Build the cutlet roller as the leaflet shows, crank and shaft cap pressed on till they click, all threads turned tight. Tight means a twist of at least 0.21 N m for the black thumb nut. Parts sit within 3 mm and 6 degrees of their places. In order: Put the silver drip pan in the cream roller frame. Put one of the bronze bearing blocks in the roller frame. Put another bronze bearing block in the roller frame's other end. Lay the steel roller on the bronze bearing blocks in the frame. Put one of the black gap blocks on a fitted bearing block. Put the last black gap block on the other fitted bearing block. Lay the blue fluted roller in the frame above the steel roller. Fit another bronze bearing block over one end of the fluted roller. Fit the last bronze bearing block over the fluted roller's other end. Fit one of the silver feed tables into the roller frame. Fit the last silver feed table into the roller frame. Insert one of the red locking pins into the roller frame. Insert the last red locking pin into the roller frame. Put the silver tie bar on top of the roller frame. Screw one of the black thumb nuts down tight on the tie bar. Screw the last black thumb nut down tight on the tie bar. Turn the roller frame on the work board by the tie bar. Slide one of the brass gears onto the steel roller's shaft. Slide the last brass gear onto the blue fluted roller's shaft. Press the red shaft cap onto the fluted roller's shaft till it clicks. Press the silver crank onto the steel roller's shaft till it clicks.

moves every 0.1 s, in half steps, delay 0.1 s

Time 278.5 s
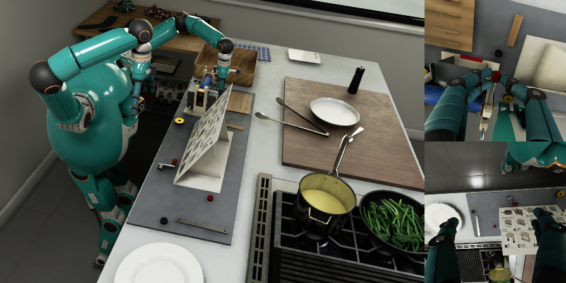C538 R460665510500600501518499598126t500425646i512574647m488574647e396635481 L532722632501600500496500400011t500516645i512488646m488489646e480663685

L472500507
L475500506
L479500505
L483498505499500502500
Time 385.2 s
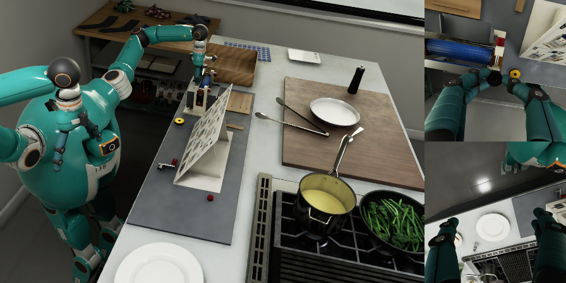C538 R427665440501600501543499590126t500425646i512574647m488574647e357634429 L504712638503600502485502401017t500518645i512484646m488484646e434676657

L499502504503606503500t500484494
L499502504503606503500m500513495
L499500504503606503500
L499500504503608503500e499508502
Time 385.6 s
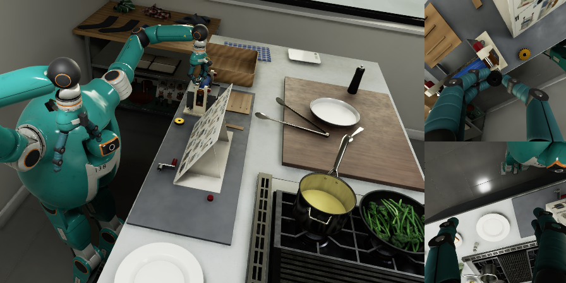C538 R427665440501600501543499590126t500425646i512574647m488574647e357634429 L504712638503600502420504440017t500518645i512484646m488484646e434676657

L499502502504598501500
L499500502502562501500t500485494
Li500509497m500512495
hold
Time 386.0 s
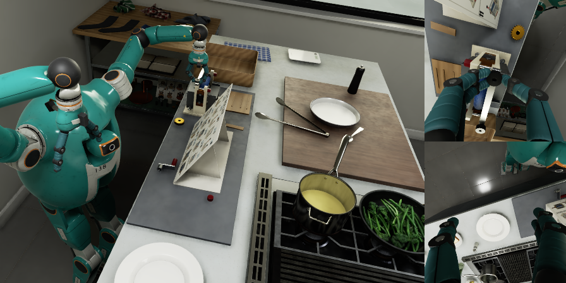C538 R427665440501600501543499590126t500425646i512574647m488574647e357634429 L504712638504600502400504502017t500518645i512484646m488484646e434677657

hold
L502500501499498504500t500493498i500505499m500507498
L504500501498498506500t500501500i500501500m500501500
L502500501499494504500t500501500i500499500m500499500
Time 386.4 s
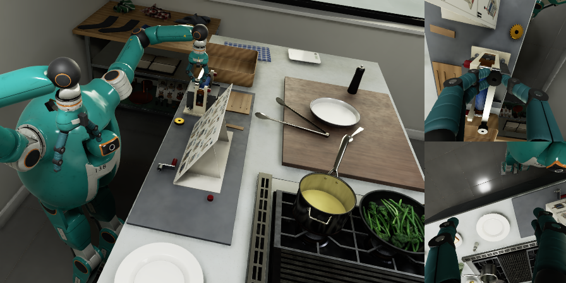C538 R427665440501600501543499590126t500425646i512574647m488574647e357634429 L504712638502600501400502503018t500518645i512484646m488483646e435677657

L502500501499482502500t500502500i500497500m500497500
L500500500500448500500t500503500i500495500m500496500
L500500500500412500500e500500500
L500500500501396498500
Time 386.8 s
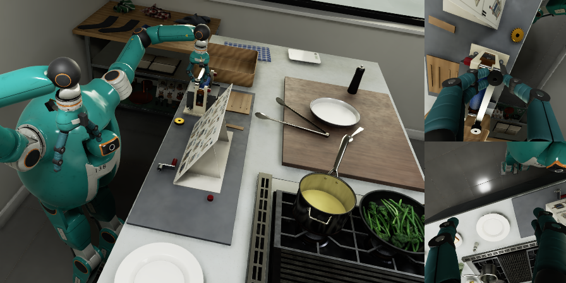C538 R427665440501600501543499590126t500425646i512574647m488574647e357634429 L504712638500600500401500484024t500522646i512481646m488481647e436676657

L500500500501392498500i500498500m500498500
L500500500501392498500
L500500500499392497500t500501500e498498499
L500500500499394497500i500499500m500499500
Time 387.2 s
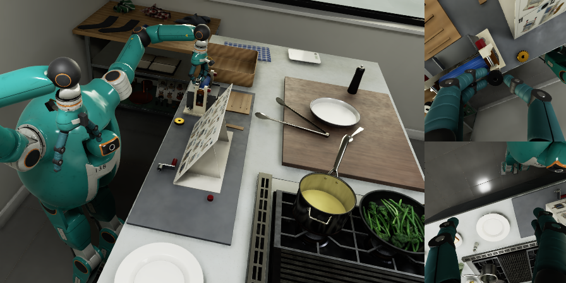C538 R427665440501600501543499590126t500425646i512574647m488574647e357634429 L504712638500600501442501418028t500523646i512478646m488478647e436674656

L500500500501392498500
L500500500500392500500e500496500
L500500500500392500500
L500500500501392498500
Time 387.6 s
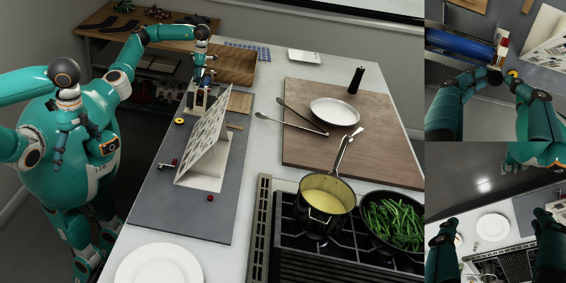C538 R427665440501600501543499590126t500425646i512574647m488574647e357634429 L504712638500600500518500402030t500524646i512477646m488477647e435674656

L500502500501392498500
L500500500501392498500e498498499
L500500500501392498500
L500500500500392500500
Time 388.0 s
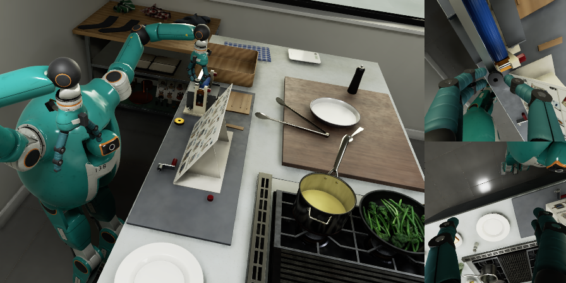C538 R427665440501600501543499590126t500425646i512574647m488574647e357634429 L504712638500600500584500445030t500524646i512477646m488477647e435672656

L500500500500392500500
L500500500501392498500e498498499
L500500500501392498500
L500500500501392498500
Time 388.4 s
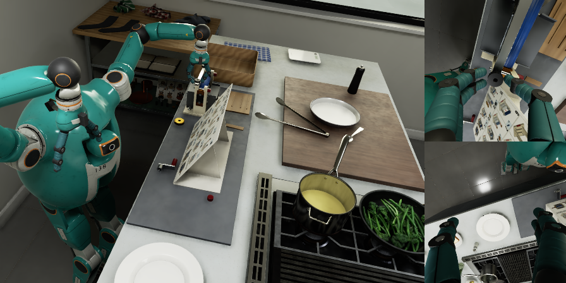C538 R427665440501600501543499590126t500425646i512574647m488574647e357634429 L504712638500600501598500522030t500524646i512477646m488477647e434671656

L500500500501392498500
L501500498499392497500e498498499
L500502500498392499500
L500500500500392500500
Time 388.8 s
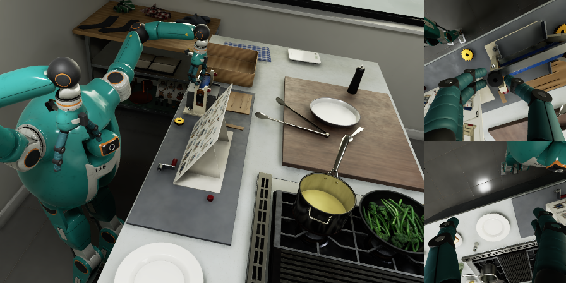C538 R427665440501600501543499590126t500425646i512574647m488574647e357634429 L504712638501600500551499586030t500524646i512477646m488477647e434670655

L500500500500392500500
L500500500501394498500e498496499
L500500500501392498500
L500500500500392500500
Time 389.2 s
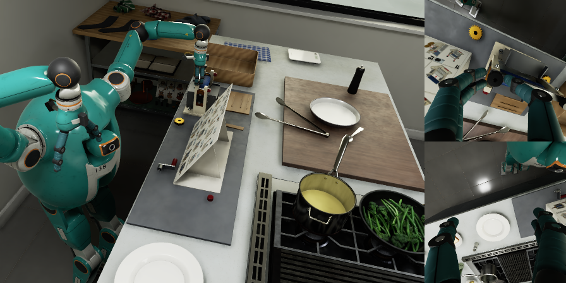C538 R427665440501600501543499590126t500425646i512574647m488574647e357634429 L504712638500600500474500597030t500524646i512477646m488477647e433668655

L500502500500400500500
L500500500501436498500e498500499
hold
L499500502500496500500
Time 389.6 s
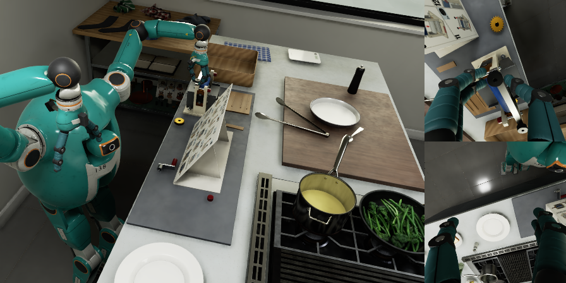C538 R427665440501600501543499590126t500425646i512574647m488574647e357634429 L504712638500600501420500560030t500524646i512477646m488477647e433667654

hold
L500500500t500495500i500504500m500504500
L501502498500502500500m500505500
L501502498500504500500t500495500i500504500m500505500
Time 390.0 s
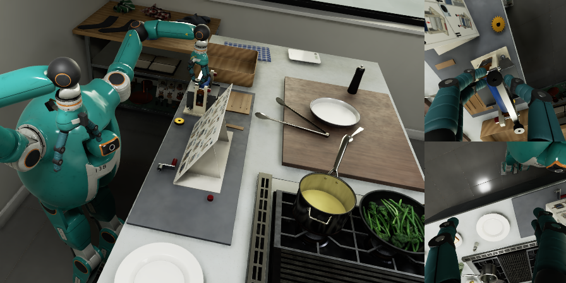C538 R427665440501600501543499590126t500425646i512574647m488574647e357635429 L504712638500600501419500558028t500523646i512478646m488478647e433667654

L500502500500504500500t500499500i500504500m500504500
L500500500500506500500t500493498i500504499m500504499
L500500500500510500500t500485494i500510497m500510496
L500500500500522500500t500478490i500514494m500515493
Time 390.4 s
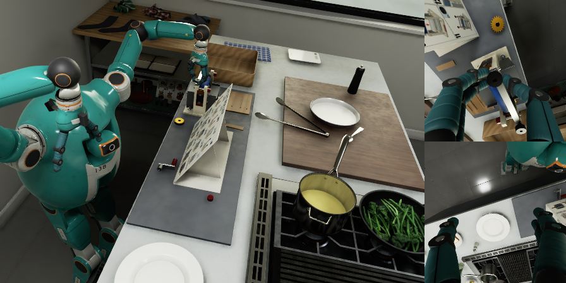C538 R427665440501600501543499590126t500425646i512574647m488574647e358635429 L504712638500600501420500561020t500520646i512482646m488482647e433667654

L500500500500556500500t500481491i500513495m500514494
L501500498499588502500t500481492i500513495m500514495
L501498498499604502500e505510504
L501498498499608502500
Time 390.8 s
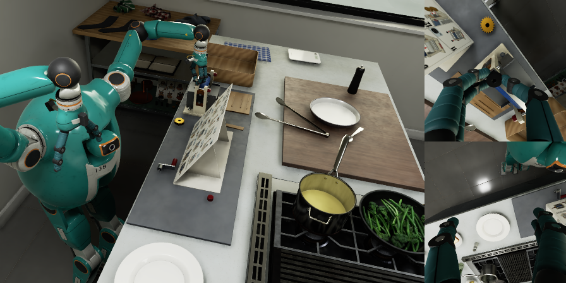C538 R427665440501600501543499590126t500425646i512574647m488574647e358635429 L504712639500600501450500586017t500517645i512484646m488484646e433667654

L501498498499608502500
L499498497499608502500e503510503
L499498497499608502500
L499498497500608500500
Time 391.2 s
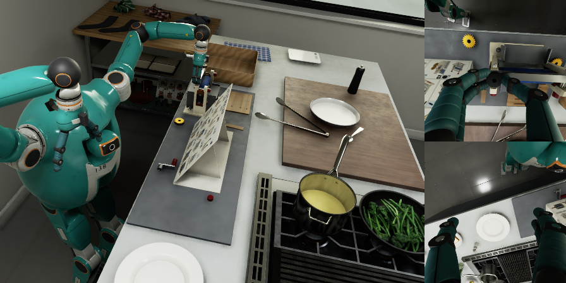C538 R427665440501600501543499590126t500425646i512574647m488574647e357634429 L504712639500600500527500596017t500517645i512484646m488484646e434669655

L499498497500610500500t500482492i500511496m500513495
L498498499499608502500e503510503
L498498499499608502500
L496498499501608503500t500483493m500512496
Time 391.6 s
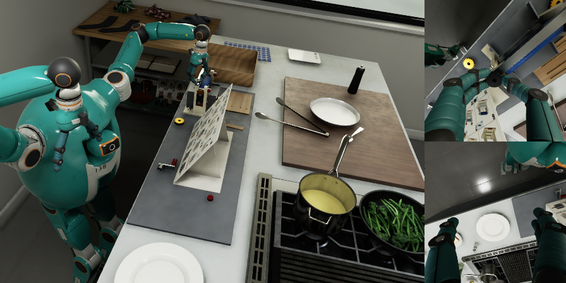C538 R427665440501600501543499590126t500425646i512574647m488574647e357634429 L505713638501600500588499547017t500518645i512484646m488484646e434671656

L496498499501608503500e501508503
L496498499499608502500
L497498501499608502500
L497498501500608500500e501508503
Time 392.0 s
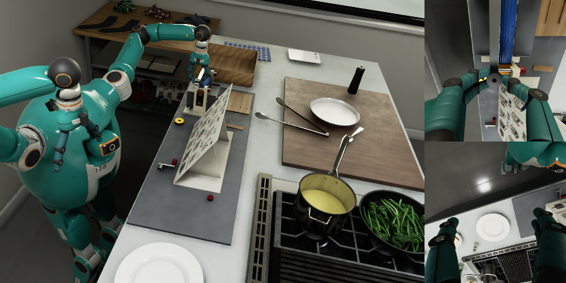C538 R427665440501600501543499590126t500425646i512574647m488574647e357634429 L505713638500600500595500469017t500518645i512484646m488484646e435672656

L497498501500608500500t500484493i500510496
L497496503501608503500
L497496503501608503500e504508501
L497498503499606502500
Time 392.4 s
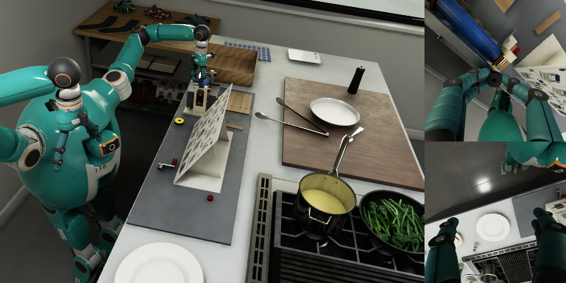C538 R427665440501600501543499590126t500425646i512574647m488574647e357634429 L504713638500600500543500410017t500518645i512484646m488484646e435673656

L499496504500606500500
L499496504500608500500
L499496504500608500500e504508501
L500496504502608501500
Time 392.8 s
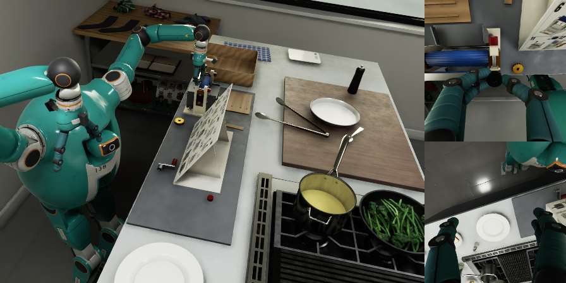C538 R427665440501600501543499590126t500425646i512574647m488574647e357634429 L504713638500600500465500406017t500518645i512484646m488484646e435674656

L501496503502608501500
L501496503499608502500t500484494i500510497m500511496e504506501
L501496503499608502500
L501496503500600500500
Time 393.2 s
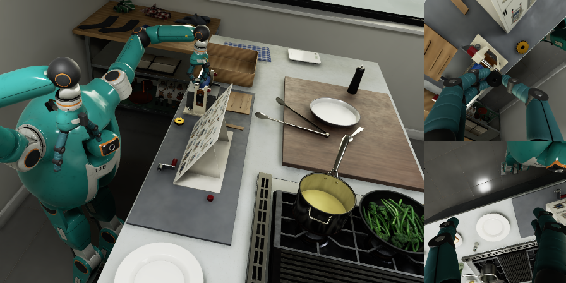C538 R427665440501600501543499590126t500425646i512574647m488574647e357634429 L504713638500600500408500460017t500518645i512484646m488484646e436676657

L501496503500562500500t500485494i500509496m500510496
L502496501500522500500
Lt500487495i500508497m500509497
hold
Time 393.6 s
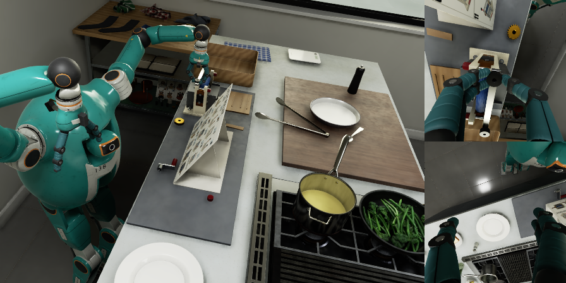C538 R427665440501600501543499590126t500425646i512574647m488574647e357634429 L504713638500600500400500507017t500518645i512484646m488484646e436676657

Lt500490497i500506498m500507498
Lt500497499i500502499m500502499
L502494501501496498500t500501500i500499500m500499500
L502494501501492498500t500502500i500498500m500498500
L500496500500482500500t500502500i500497500m500497500
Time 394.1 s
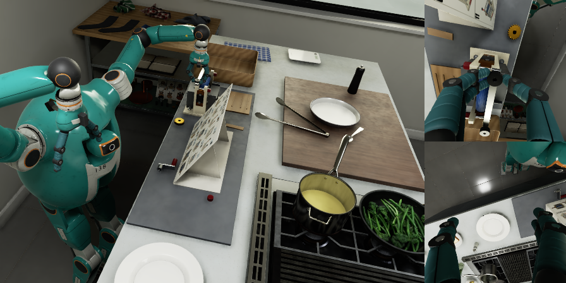C538 R427665440501600501543499590126t500425646i512574647m488574647e357634429 L504712638501600500400501506021t500520646i512483646m488483647e436676657

L500500500500448500500t500503500i500496500m500496500e502504501
L500500500500412500500t500502499
L500500500500394500500
L500500500501392498500
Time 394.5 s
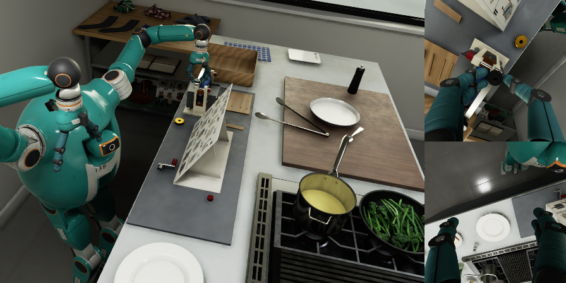C538 R427665440501600501543499590126t500425646i512574647m488574647e357634429 L504712638500600500408500460027t500523646i512479646m488479647e436676657

L500500500501392498500i500499500m500498500e498500499
L500500500501390498500t500501500
L500500500501390498500i500499500
L498500499501390498500
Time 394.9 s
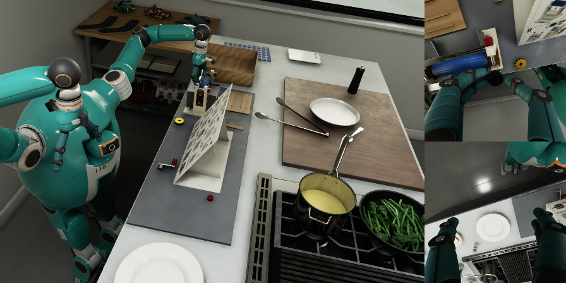C538 R427665440501600501543499590126t500425646i512574647m488574647e358635429 L504712638500600501466501406029t500524645i512478646m488477647e436675656

L497502501499392497500e497498501
L500500500499392497500
L502500501501392498500
L500502500500392500500
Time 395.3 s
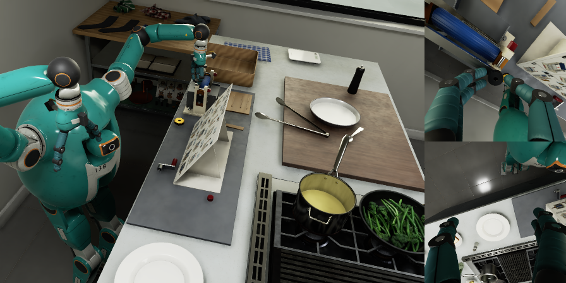C538 R427665440501600501543499590126t500425646i512574647m488574647e357634429 L504712638501600500545500411030t500524645i512477646m488477647e435674656

L500500500500390500500e501498498
L500498500501390498500
L500500500501392498500
L500500500501392498500e498496499
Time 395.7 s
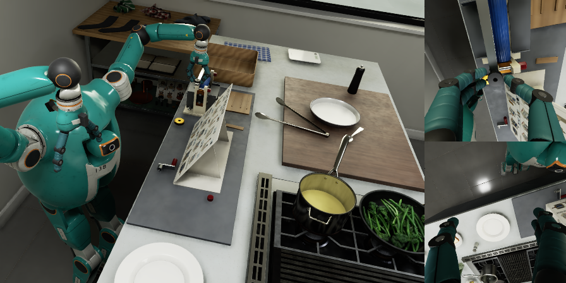C538 R427665440501600501543499590126t500425646i512574647m488574647e358635429 L504712638501600501596500471030t500524645i512477646m488477647e435672656

L500500500500392500500
L500500500500392500500
L500500500501390498500
L500500500501390498500e496496499
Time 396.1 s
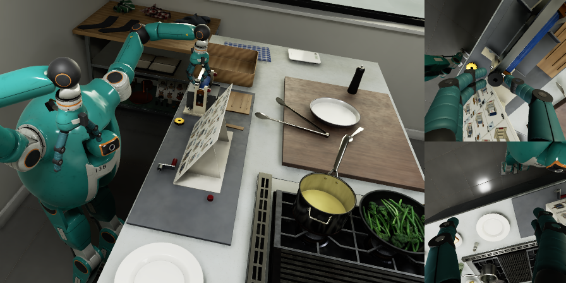C538 R427665440501600501543499590126t500425646i512574647m488574647e358635429 L504712638500600501587500550030t500524645i512477646m488477647e434671655

L500500500501392498500
L500500500501392498500
L500500500501390498500e498496499
L500500500499390497500
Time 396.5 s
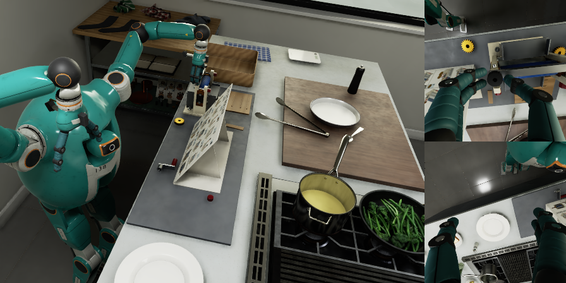C538 R427665440501600501543499590126t500425646i512574647m488574647e358635429 L504712638500600501523499597030t500524645i512477646m488477647e434669655

L500502500498392499500
L500502500500392500500
L500500500500392500500e498496499
L500500500501398498500
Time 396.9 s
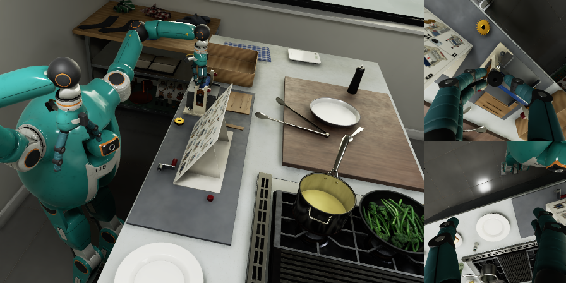C538 R427665440501600501543499590126t500425646i512574647m488574647e358635429 L504712638500600500446500584030t500524645i512477646m488477647e433667654

L500500500501436498500
hold
L500498500500496500500
hold
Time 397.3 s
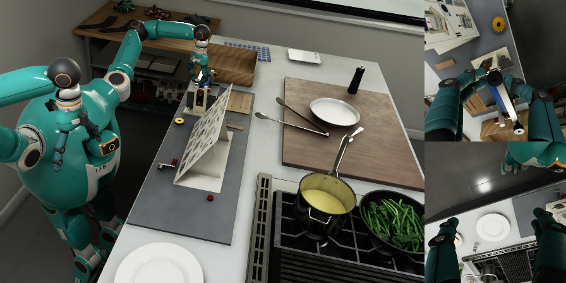C538 R427665440501600501543499590126t500425646i512574647m488574647e357634429 L504712638500600500418500557030t500524645i512477646m488477647e433667654

hold
L500502500500502500500t500497500i500504500m500505500
L500502500500504500500t500496500
L500502500500504500500t500496500i500504500m500506500
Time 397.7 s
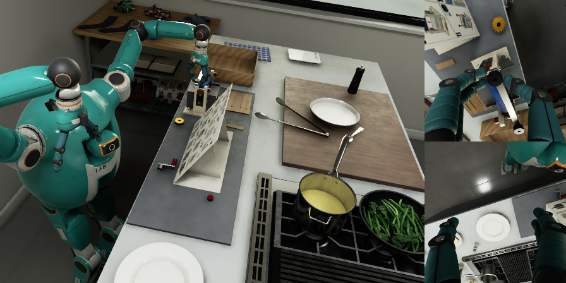C538 R427665440501600501543499590126t500425646i512574647m488574647e357634429 L504712638500600500418500558027t500523645i512479646m488479647e433667654

L500502500500506500500t500496500i500504500
L500500500500512500500t500498499i500502499m500502499
L500500500500522500500t500490496i500508497m500508497
L500500500500554500500t500483493i500513495m500513495
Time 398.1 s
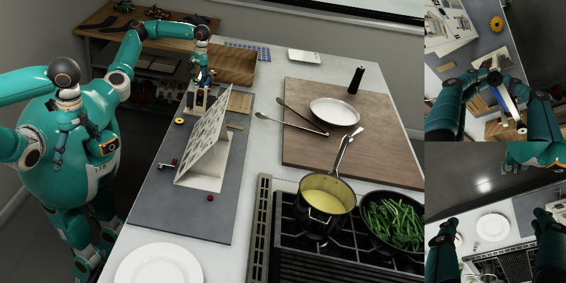C538 R427665440501600501543499590126t500425646i512574647m488574647e357634429 L504712638500600501423500563021t500520645i512482646m488483647e433667654

L500500500499588502500t500481492i500514495m500514494e503510503
L500498500499604502500i500514495m500514494
L500498500499608502500t500481492i500515495m500515494
L500498500500610500500e503510503
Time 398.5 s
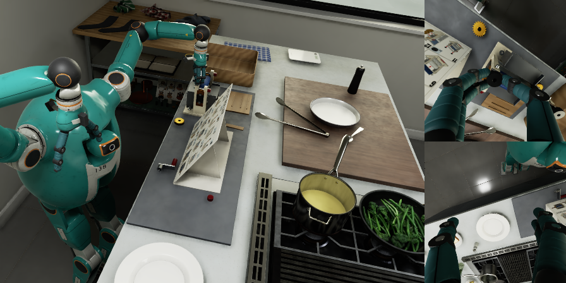C538 R427665440501600501543499590126t500425646i512574647m488574647e358635429 L504712638500600500476500597017t500518644i512484646m488485646e433668655

L499498497500608500500t500479490i500516494m500516493
L499498497499608502500t500478490m500517493
L498498499499608502500i500516493e503508503
L498498499499608502500
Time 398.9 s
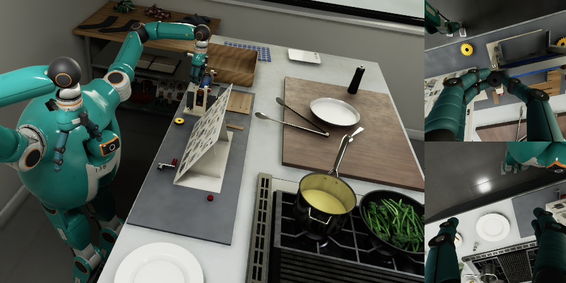C538 R427665440501600501543499590126t500425646i512574647m488574647e357635429 L504713638500600500554500584017t500518644i512484646m488485646e434670655

L498498499500610500500t500479491i500515494m500516494
L498498499502608501500e504508501
L498498499501608503500
L498498499499608502500t500480491m500515494
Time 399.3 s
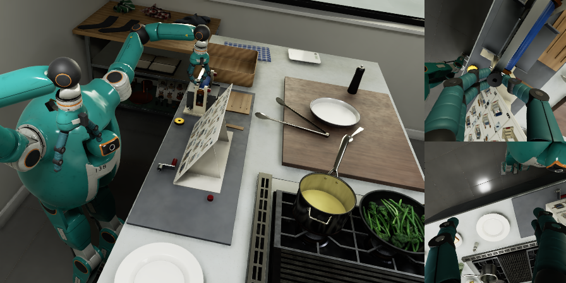C538 R427665440501600501543499590126t500425646i512574647m488574647e357634429 L504713638501600501598499519017t500518645i512484646m488485646e434671656

L497496501499608502500i500514494e501508503
L497496501500608500500t500481492i500514495
L497498501500608500500m500514495
L497496501499608502500
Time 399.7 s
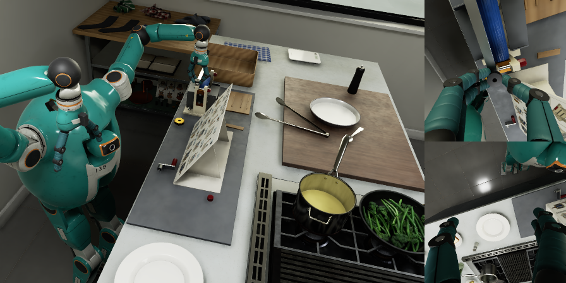C538 R427665440501600501543499590126t500425646i512574647m488574647e357635429 L504713638501600500582499442017t500518645i512484646m488485646e435673656

L497496501501608503500e506508502
L499498502502608501500t500482492i500513495m500513495
L499498502500608500500t500483493i500512495m500512495
L499496502499608502500e504508501
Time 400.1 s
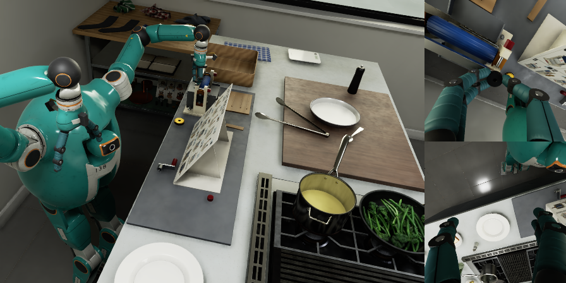C538 R427665440501600501543499590126t500425646i512574647m488574647e357634429 L504713638501600500515500401017t500518645i512484646m488485646e435674656

L499496502501608503500t500484493i500511495m500511495
L499496502502608501500
L499496502500608500500i500511496
L499496502499610502500e504508501
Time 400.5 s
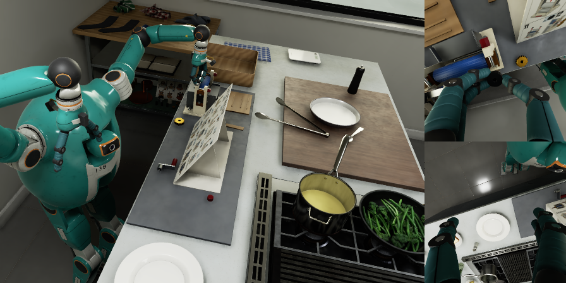C538 R427665440501600501543499590126t500425646i512574647m488574647e358635429 L504713638500600501439501421017t500519645i512484646m488485646e435675657

L499496502499608502500t500483493i500512495m500512495
L501496503499608502500
L501496503500602500500e504506501
L500496500500564500500
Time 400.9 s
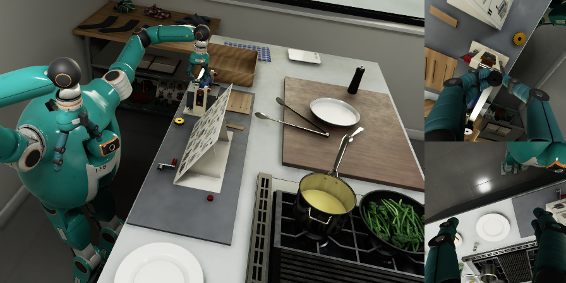C538 R427665440501600501543499590126t500425646i512574647m488574647e358635429 L504713638500600500401500489017t500518645i512484646m488485646e436676657

hold
hold
hold
Lt500487495i500509497m500509497
L502494501500498500500t500496499i500503499m500503499
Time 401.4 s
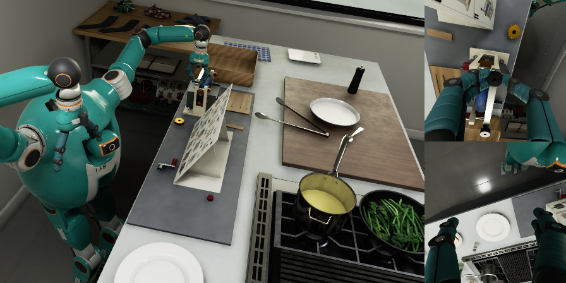C538 R427665440501600501543499590126t500425646i512574647m488574647e357634429 L504713638500600500400500507017t500518645i512484646m488485646e436677657

L500494500500494500500t500501500i500499500m500499500
L500494500501482498500t500502500i500498500m500498500
L500496500501446498500t500502500i500497500m500497500
L500500500500412500500t500502500i500497500m500497500
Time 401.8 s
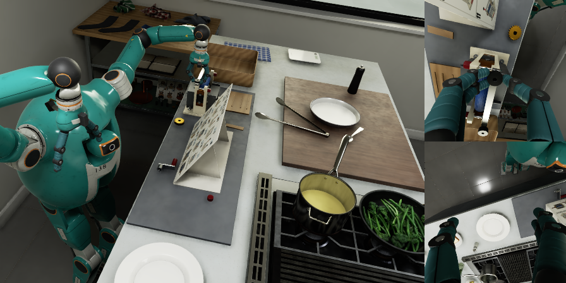C538 R427665440501600501543499590126t500425646i512574647m488574647e357634429 L504712638501600500400501501022t500521645i512482646m488483647e436677657

L500502500500396500500e501498498
L500500500501392498500t500501499
L500500500501392498500i500498500m500497500
L498500499499392497500t500501500m500497500e497496501
